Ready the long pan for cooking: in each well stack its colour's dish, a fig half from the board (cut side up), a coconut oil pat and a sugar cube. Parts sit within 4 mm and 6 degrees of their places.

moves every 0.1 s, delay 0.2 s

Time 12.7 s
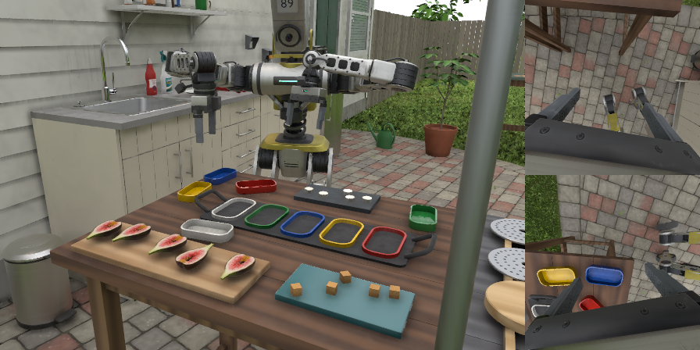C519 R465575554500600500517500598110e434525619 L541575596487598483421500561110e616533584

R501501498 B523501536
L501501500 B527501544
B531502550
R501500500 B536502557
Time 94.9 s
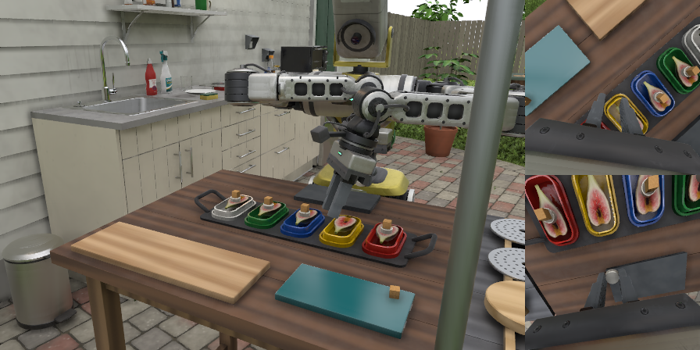C519 R561584472500600500412500547023e494531499 L543584425473596489463500593026e628537447

R482503467 L525501443502460497500e491492500
R483507468 L524504446502461497500
R485510471 L522509451502464498500
R488510477 L518512462502472498500
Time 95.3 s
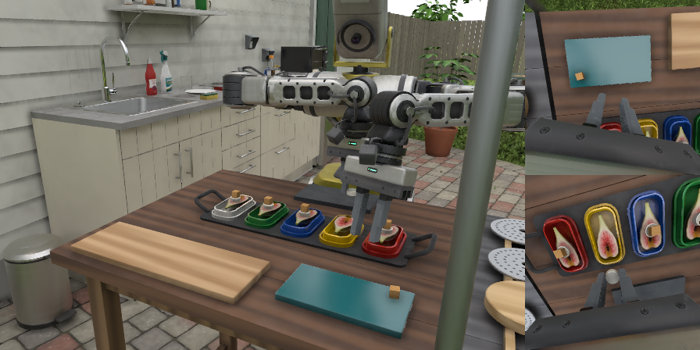C519 R554585459500600500412500547023e494534499 L552585403485597481420500560026e624535447

R491507483 L513510473501480499500
R495504490 L506506484500488499500
L502503493500495500500
R500500499 L500501498
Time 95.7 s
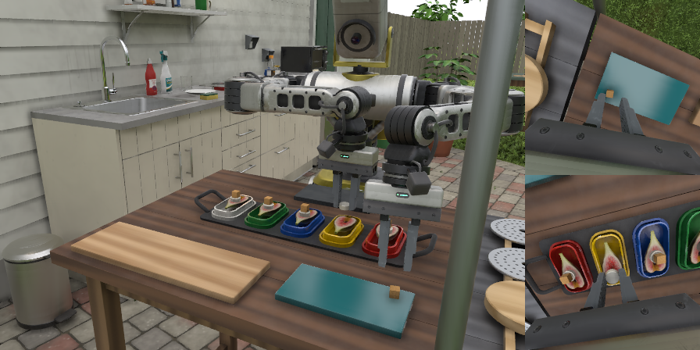C519 R549589451500600500412500547023e495536498 L558589390494598480405500530026e618537447

L500500499500500500500
hold
L500501501
hold
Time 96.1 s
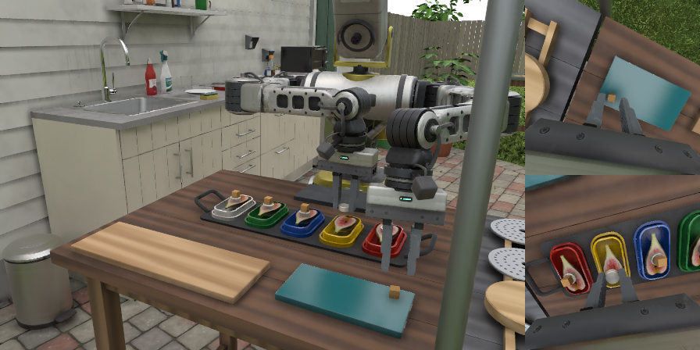C519 R549589451500600500412500547023e495536498 L558589389494598480404500529026e617537447

L500500500
hold
hold
R500506500 L500508500
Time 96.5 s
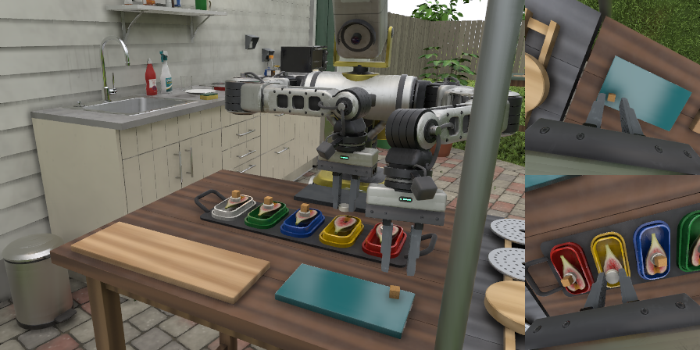C519 R549589451500600500412500547023e495536498 L558589389494598480404500530026e617537447

R500512500 L500517500
R500515500 L500521500
R500514500 L500519500
R500510501e498502501 L500514500
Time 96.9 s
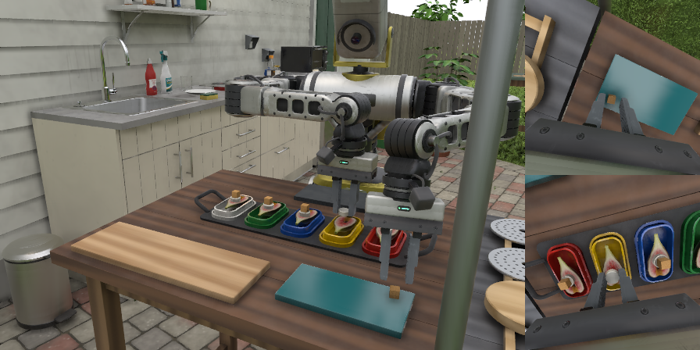C519 R549593451500600500412500547023e495538498 L558595389494598480404500530026e617540447

R500506500 L500508500500499500500
R500503500 L500504500
R500502500500500500509 L500503500500500500486
hold
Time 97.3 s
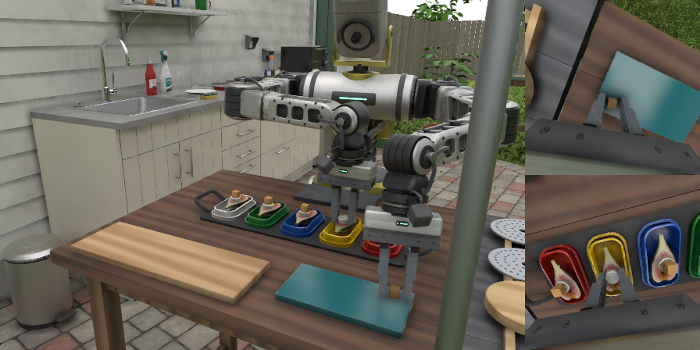C519 R549596451500600500412500547023e494539498 L558599389494598480404500529026e617542447

hold
hold
L500500500500500500497
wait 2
R500495500 L500494500
R498489501 L500487502
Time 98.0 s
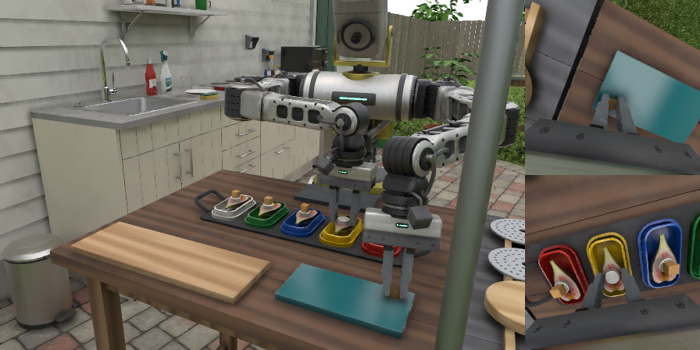C519 R549596451500600500412500547032e494539498 L558600389494598480404500529014e617542447

R491481507500499500500 L499480508500501500500
R482475514500498500500 L497475516500502500500
R469471523500497500500 L495473527500502500500e515481501
R458470531500496500540e457484528 L494476537500503500500e517483501
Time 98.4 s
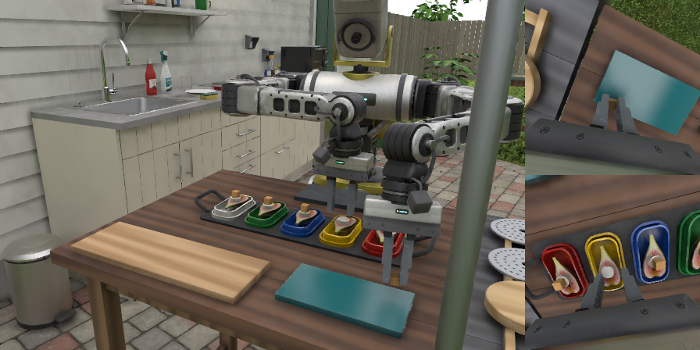C519 R543587455500600500411500545032e490536500 L558590394493598480405500531014e620539447

R450472538500495500540e452486537 L493483544500504500500e516489501
R446476541501494500540e451492544 L492490547501505500500
R444484542501494500539e455496549 L492496549501505500500
R444491542501494500500 L491499548500504500500
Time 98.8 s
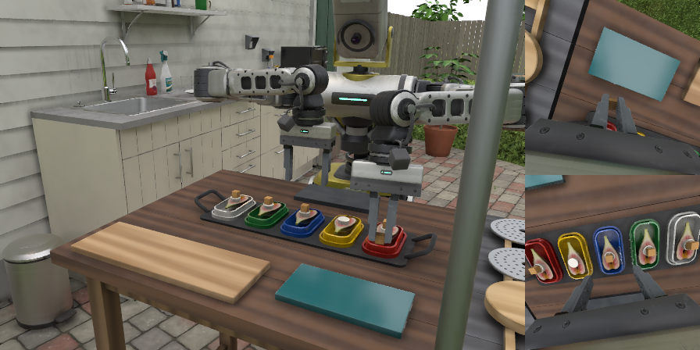C519 R524576470500600499408500539086e469530516 L555584411492598480407500536014e627533447

R444497543501494500500 L492501549500504500500
R445500542501494500500 L492501548501505500500
R447500540501495500500 L492502546501505500500
R452500537501495500500 L492504542501504500500
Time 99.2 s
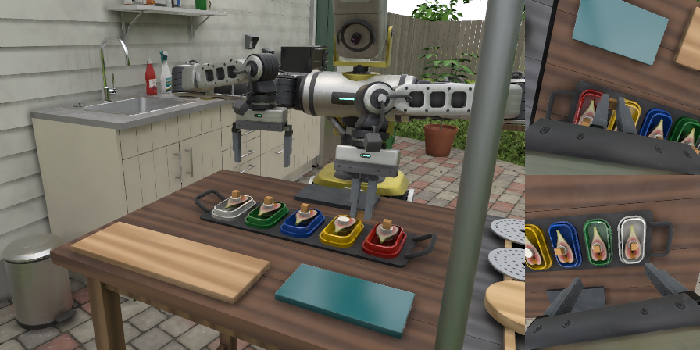C519 R500574489500600499405501531110e453533542 L552584433491598480409500542014e629532447

R461501530501496501500 L494505534501503500500
R472501521501497501500 L496504525501502500500e494498500
R483500512 L498502514e497497500
R492500506 L499501506500501500500
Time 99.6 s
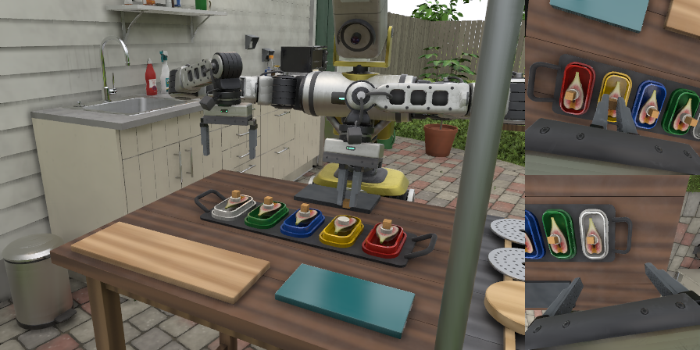C519 R483574502500600500403500525110e448536563 L549585448490598481412500547014e626531447

hold
R500501500500500500500
hold
hold
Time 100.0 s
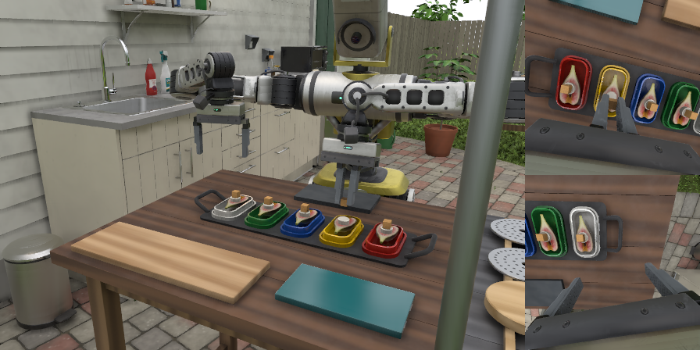C519 R481574503500600500403500525110e448536565 L549585450490598481412500548014e625531447

hold
L500506500
L500512500
L500514500
L500513500
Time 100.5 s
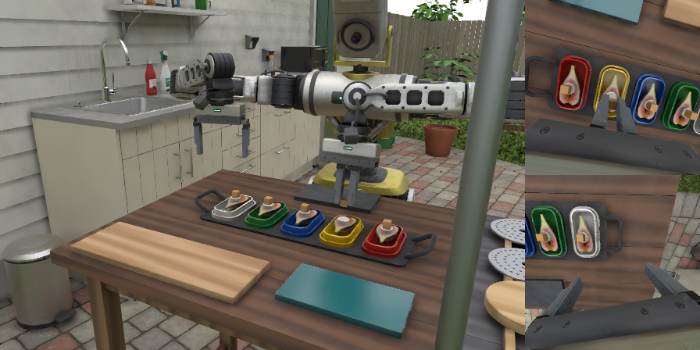C519 R481574503500600500403500525110e448536565 L549588450490598482412500548014e625533447

L500510500
L500506500
L500503500
L500501500500500500509
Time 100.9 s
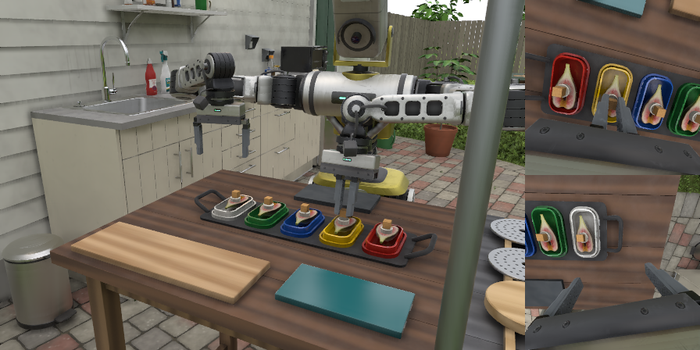C519 R481574503500600500403500525110e448536565 L549592450490598482412500548014e625535447

hold
L500500500
hold
hold
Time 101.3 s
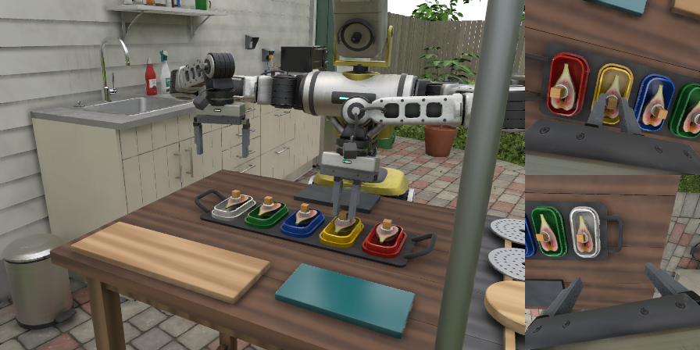C519 R481574503500600500403500525110e448536565 L549593450490598482412500547023e625535447

L500495500
L501489500
L506482500501501499500
L513476500502502499500
L523471499503503498500
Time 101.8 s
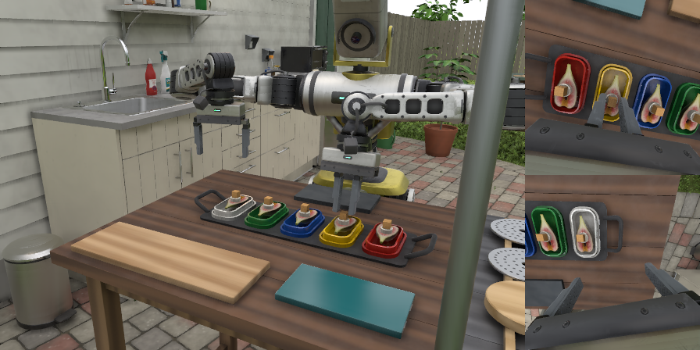C519 R481574503500600500403500525110e448536565 L550588450490598482412500548023e626533447

L530470499504504497540
L533472499505504497540e529487507
L533476500505504497540
L527483500504504497540
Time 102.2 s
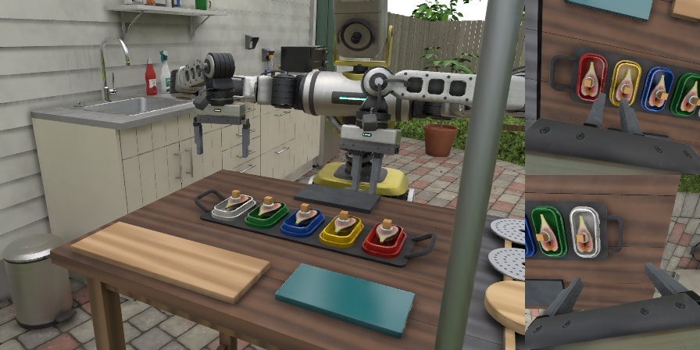C519 R481574503500600500403500525110e448536565 L564574449493599489415500553065e638528449

L520490499503503498540
L511495499501501499515
L505499500
hold
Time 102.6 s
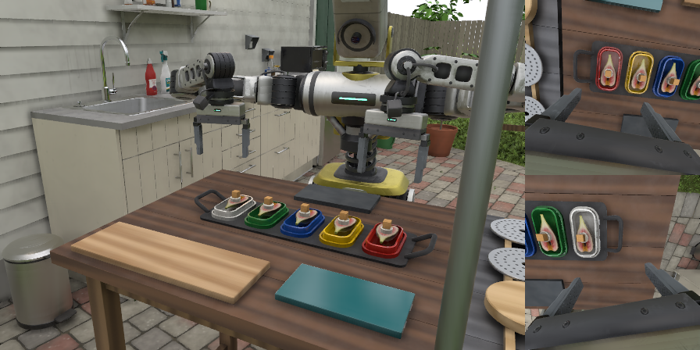C519 R481574503500600500403500525110e448536565 L571570449495600493417500556110e645527451

hold
hold
L500500500
hold
